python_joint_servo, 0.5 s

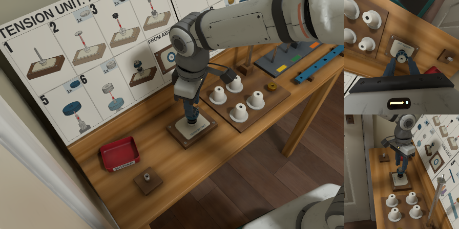R joints -24 10 113 0 57 161, 457 175 108, -1 0 -100, -68 73 0, 34. Torso joints 323. Camera 53 379 676, 56 -21 -80, -41 -91 -6
arm.servo_j([-0.415, 0.170, 1.978, 0.001, 1.002, 2.803])
arm.gripper.move(0.034)
torso.move(0.323)

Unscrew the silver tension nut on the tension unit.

arm.servo_j([-0.415, 0.188, 2.000, 0.002, 0.962, 2.911])
